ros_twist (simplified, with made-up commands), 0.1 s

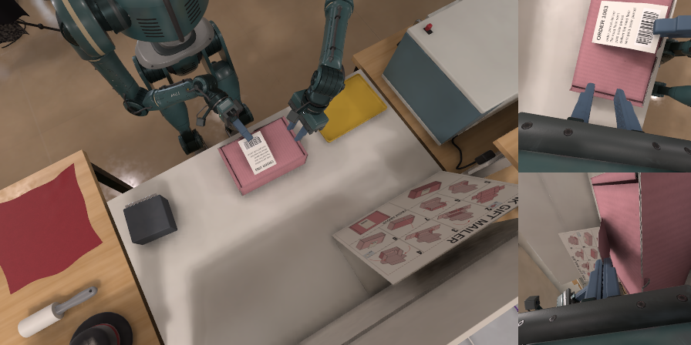R 473 40 978, 95 19 -24, -25 2 -97, 0. L 541 162 1009, 0 -35 -94, -100 -1 0, 30. Base. Camera 845 -88 1826, -29 11 -95, 48 87 -4

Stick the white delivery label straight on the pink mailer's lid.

right_twist: {linear: {x: -0.018, y: -0.003, z: -0.054}, angular: {x: 0.00, y: 0.00, z: 0.00}}
right_gripper: {position: 0.000}
left_twist: {linear: {x: 0.000, y: 0.000, z: 0.000}, angular: {x: 0.00, y: 0.00, z: 0.00}}
left_gripper: {position: 0.030}
cmd_vel: {linear: {x: 0.000, y: 0.000}, angular: {z: 0.00}}
